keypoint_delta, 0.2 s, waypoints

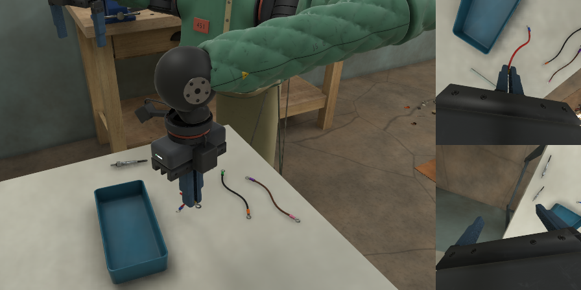R -306 284 877, 0 100 0, 87 0 -50, 110. L -41 427 498, 0 100 0, 72 0 69, 5. Camera 553, 0 55 84, 100 0 0

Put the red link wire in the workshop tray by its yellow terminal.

R500500499500501501500501501 L465468490497500496502500504
